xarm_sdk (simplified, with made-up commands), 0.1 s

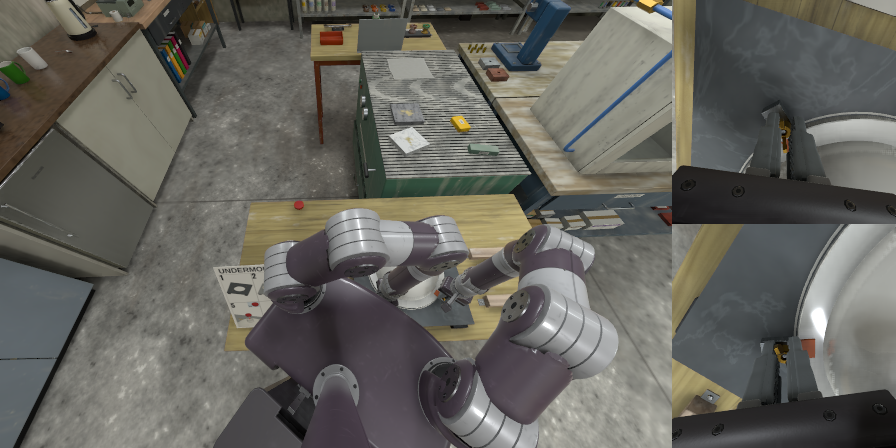R 377 -199 77, -1 0 -100, 3 100 0, 13. L 236 -7 77, 0 1 -100, 75 67 0, 13. Base. Head 34 60. Camera -6 38 955, 41 28 -87, 56 -83 0
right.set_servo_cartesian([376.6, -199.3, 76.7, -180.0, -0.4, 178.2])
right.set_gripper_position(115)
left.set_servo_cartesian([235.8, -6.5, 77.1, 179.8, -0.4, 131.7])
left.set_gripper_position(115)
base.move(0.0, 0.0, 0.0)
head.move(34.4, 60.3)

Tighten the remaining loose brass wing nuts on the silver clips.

right.set_servo_cartesian([381.3, -199.0, 77.1, -180.0, 0.3, 148.7])
right.set_gripper_position(3)
left.set_servo_cartesian([238.9, -9.7, 76.6, 179.8, 0.1, 102.2])
left.set_gripper_position(0)
head.move(34.3, 60.2)
